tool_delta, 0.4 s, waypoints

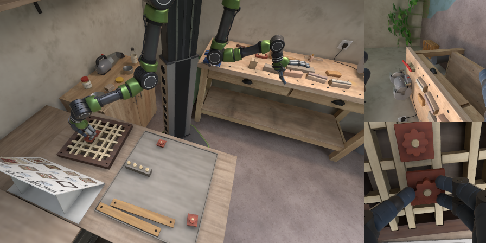R -504 801 579, 6 100 -1, 97 -6 -23, 23, tips 0 -20 145, 12 20 147, -12 20 146. L 710 565 904, 87 42 -27, -40 91 13, 126, tips 0 75 145, 12 -74 147, -12 -74 147. Base. Camera 882, 3 75 66, 100 -4 0

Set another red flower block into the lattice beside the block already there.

R500492508501500500485t500514495i500487496m500489496 L500500500500500500500i500500500m500500500 B500500500
